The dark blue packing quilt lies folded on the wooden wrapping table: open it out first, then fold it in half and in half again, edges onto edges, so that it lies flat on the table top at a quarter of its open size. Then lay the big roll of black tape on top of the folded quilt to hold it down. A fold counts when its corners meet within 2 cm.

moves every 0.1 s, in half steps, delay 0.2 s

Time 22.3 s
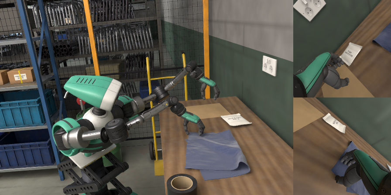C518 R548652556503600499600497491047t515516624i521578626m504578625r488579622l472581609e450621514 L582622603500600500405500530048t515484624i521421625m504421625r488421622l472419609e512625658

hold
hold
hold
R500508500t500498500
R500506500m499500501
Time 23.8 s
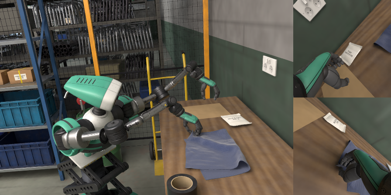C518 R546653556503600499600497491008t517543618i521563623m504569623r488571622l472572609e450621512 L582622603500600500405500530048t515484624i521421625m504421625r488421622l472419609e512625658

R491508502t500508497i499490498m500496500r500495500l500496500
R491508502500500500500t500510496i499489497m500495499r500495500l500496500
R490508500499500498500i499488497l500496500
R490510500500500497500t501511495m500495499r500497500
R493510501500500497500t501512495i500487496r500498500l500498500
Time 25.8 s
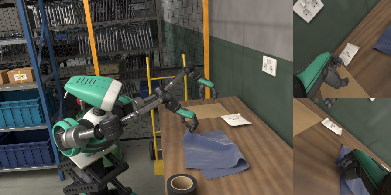C518 R542642554509600499599491492000t517546620i522560625m504559624r488554622l472557609e445611507 L578622599500600500404500529048t515484624i521421625m504421625r488421622l472419609e512626658

R524434440500506487500e488480494 L433520451498476501500
R525440436502506483500r500499500e493490488 L432522450500474500500
R527450432502508483500t501516492i498483494m501494498e492496486 L433526446501474502500
R527456432502508483500l500499500 L435526442500478503500
R525464432500508484500 L439528436501484502500
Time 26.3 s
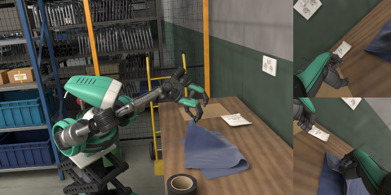C518 R548623540519598499597481487000t517547621i522560625m504558624r488554622l472556609e441603506 L560627587501600500401501511048t515484624i521421625m504421625r488421622l472419609e513626657

R523468433500506484500i499482494r500499500 L445528431500488500500
R519472434502506483500t502517492m500494497 L451528426500490500500e525490444
R519476434502508483500i499482493l501499500 L457530424500490500500e521480442
R517480435503508485500r500499500 L461530423500492500500e517476435
R515480436503506485500i499482493m501494497 L466530422499494498500e513472436
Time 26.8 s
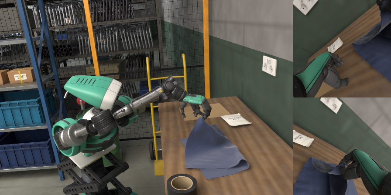C518 R555614523532595499593468481000t516547621i521560626m504557625r488553622l472555609e439603502 L546633571501600500400501497048t515484624i521421625m504421625r488421622l472419609e519624645

R514486438502506486500 L470532419499496498500e508464437
R513492443502506486500 L476530422499498498500
R511496450502506486500 L482526433500498497500
R508498465502506490500 L490520452
R505498483e499506496 L495510478e487456490
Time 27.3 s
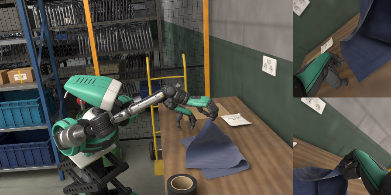C518 R560608504546589498586455474000t516547621i520560626m504557624r488552622l473554609e438605497 L536643548502600500400502490048t515484624i521421625m504421625r488421622l472419609e522616627

R500496497499500498500e502504499
L498494504
hold
R502500499
hold
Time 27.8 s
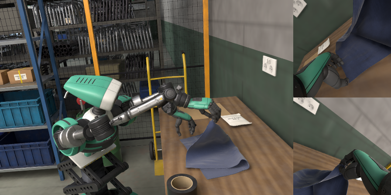C518 R561608500550587498583452472000t516547621i520560626m504557624r488552622l473554609e437607496 L534645541503600500401503490048t515484624i521421625m504421625r488421622l472419609e521611622

R498500501
L500498500
hold
hold
hold
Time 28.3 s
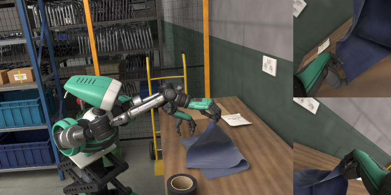C518 R561608499550587498583452472000t516547621i520560626m504557624r488552622l473554609e437607496 L535645541503600500401503490048t515484624i521421625m504421625r488421622l472419609e521611622

R500498500
hold
hold
hold
hold
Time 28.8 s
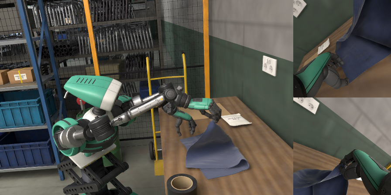C518 R561608499550587498583452472000t516547621i520560626m504557624r488552622l473554609e438607496 L535645541503600500401503490048t515484624i521421625m504421625r488421622l472419609e521611622

hold
hold
hold
hold
hold
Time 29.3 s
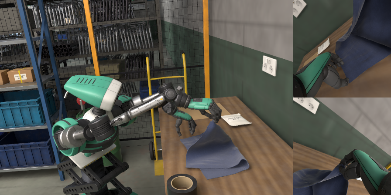C518 R561608499550587498583452472000t516547621i520560626m504557624r488552622l473554609e438607496 L535645541503600500401503490048t515484624i521421625m504421625r488421622l472419609e521611622

hold
hold
hold
L497506497500498500500e496490495
L496514495500496500500e497490493
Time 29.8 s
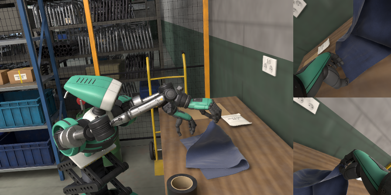C518 R561608499550587498583452472000t516547621i520560626m504557624r488552622l473554609e438607496 L535645541503600500401503490048t515484624i521421625m504421625r488421622l472419609e521611622

L495520491500494500500e498494488
L495522491500492500500e497490487
L497522493500492500500e497492487
L497518493499494498500e498494491
hold
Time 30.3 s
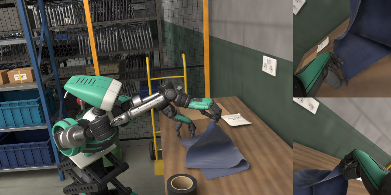C518 R561608499550587498583452472000t516547621i520560626m504557624r488552622l473554609e438607496 L534649540502600500401502486048t515484624i521421625m504421625r488421622l472419609e520609620

hold
hold
hold
L500500500
hold
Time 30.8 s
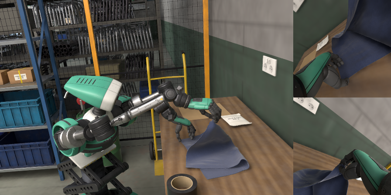C518 R561608499550587498583452472000t516547621i520560626m504557624r488552622l473554609e438607496 L534652538503600500402503483048t515484624i521421625m504421625r488421622l472419609e520608618

Lt500501500
L498502501
L498506501
L500508500
L500508500
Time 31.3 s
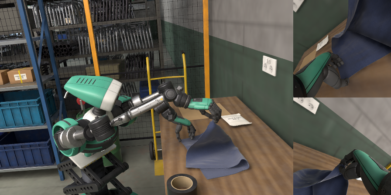C518 R561608499550587498583452472000t516547621i520560626m504557624r488552622l473554609e438607496 L534652538503600500402503483048t515485624i521421625m504421625r488421622l472419609e520608618

hold
hold
hold
hold
Lt500501500
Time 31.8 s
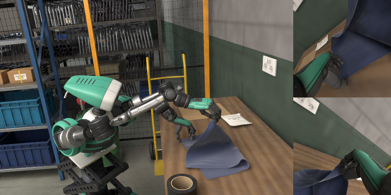C518 R561608499550587498583452472000t516547621i520560626m504557624r488552622l473554609e438607496 L534653538503600500402503483048t515485624i521421625m504421625r488421622l472419609e520609619

hold
hold
Lt500502501i500499500r500499500l500499500
L500508500501500502500m500499500
Lt501502501
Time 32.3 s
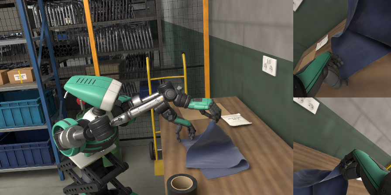C518 R561608499550587498583452472000t516547621i520560626m504557624r488552622l473554609e438607496 L534653538503600500402503483049t515485624i521421625m504421625r488421622l472419609e520609619

L500508500501500502500
hold
hold
Lt501503500m500499500
L500506500501500502500
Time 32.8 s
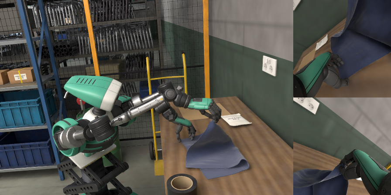C518 R561608499550587498583452472000t516547621i520560626m504557624r488552622l473554609e438607496 L534653538501600500402501483049t515485625i521421625m504421625r488420622l472418609e520609619

hold
Lt501503500m500498501
L498508501
hold
hold
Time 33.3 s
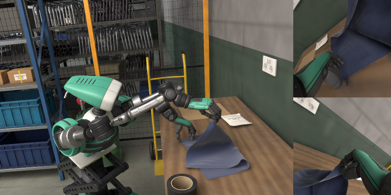C518 R561608499550587498583452472000t516547621i520560626m504557624r488552622l473554609e438607496 L534653538501600500402501483051t515487625i521421625m504421625r488420622l472418609e520609618

Lt500501500m500499501r500501500
L497508500t500498499i500501500r500505500l500505500
L494508499t500491499i500504500m500502500r500506500l500506500
L493508501t500484498i500508500m500504500
L492508499t501475495i500513498m500508499
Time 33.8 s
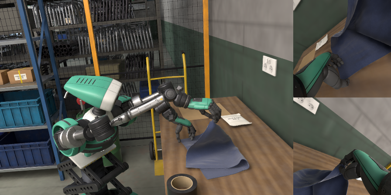C518 R561608499550587498583452472000t516547621i520560626m504557624r488552622l473554609e438607496 L534653538501600500402501483051t516486624i521421625m504421625r488421622l472419609e520609618

L492506499i500513498m500508499r500503500l500503500
L492506499t502480494i500515497m500510499r500506500l500506500
L492506499500500500500t501487496i500512498m500508499r500507500l500507500
L492506499t501490497i500510498m500507499r500507500l500507500
L492504499t498517507i500496503m500499502r500503500l500503500
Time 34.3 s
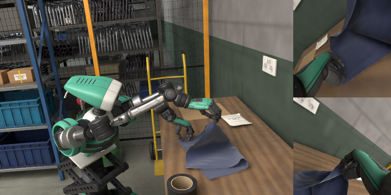C518 R561608499550587498583452472000t516547621i520560626m504557624r488552622l473554609e438607496 L532653538501600500402501483012t517459619i521434623m504431623r488428622l472426609e520609618

L492504499500500500500t498516507i500493503m500496503r500504500l500504500
L492506499502500499500t499506503i500498501m500499501r500504500l500504500
L492508499502500499500t499505502i500500501m500503501
L492508499502500499500t499502502r500504500l500504500
L492508499502500499500i500501501r500503500l500503500
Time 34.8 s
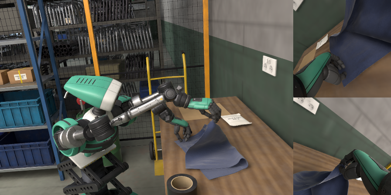C518 R561608499550587498583452472000t516547621i520560626m504557624r488552622l473554609e438607496 L530653538503600500402503483012t516463622i521438624m504434624r488436622l472434609e520608617

L492510499500500497500t499501502i500503501m500504501r500505500l500505500
L492510499502500496500t499501501i500504500m500504500r500504500
L492508499t499500501i500505500m500505500r500505500l500506500
Lt499499501i500506500m500506500r500505500l500506500
Lm500501500r500505500l500506500
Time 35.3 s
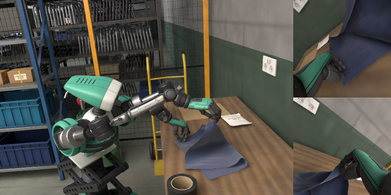C518 R561608499550587498583452472000t516547621i520560626m504557624r488552622l473554609e438607496 L528653537506600500402506482005t516460623i521441626m504438626r488442622l472441609e520608616

Lt500498501i500506500r500505500l501506500
Lt500496500i500506499r500506500l501505500
Lt500496500i500507498
L501508502t500496500
Lt500495500
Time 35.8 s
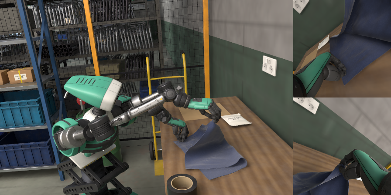C518 R561608499550587498583452472000t516547621i520560626m504557624r488552622l473554609e438607496 L528653537506600501402507482000t515458624i521448626m504439626r487450622l472449610e520608615

Lt501490496i499508497m500504498r500499500l500498500
R500500500 Lt503479490i498514494m500507497l500499500
Lt504470485i498520491m500510496r500501500l500501500
Lt505473487r500501500l500501500
hold
